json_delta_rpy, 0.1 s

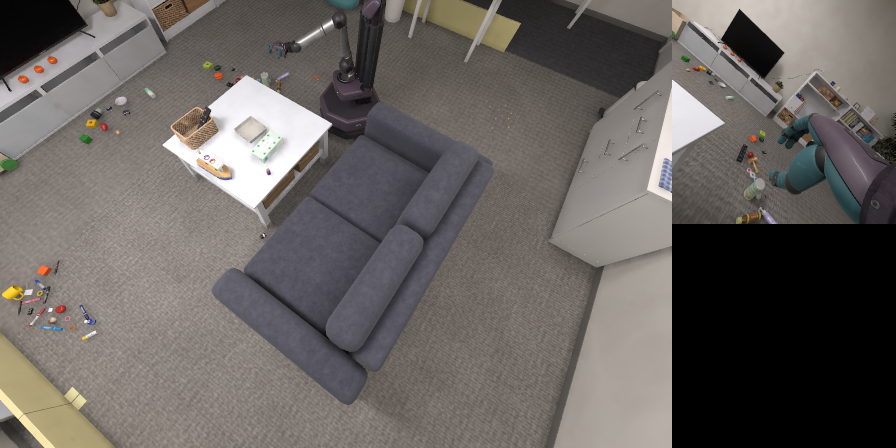R 575 -202 622, 34 -36 -87, 66 -57 49, 41, tips 15 19 124, 24 75 126, 6 75 126, -10 40 66, -21 39 59. Base. Camera 724 1862 2080, -13 -37 -92, -96 28 3

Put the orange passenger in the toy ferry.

{"base": {"forward": -16.1, "left": -3.5, "turn_left": -2.7}}
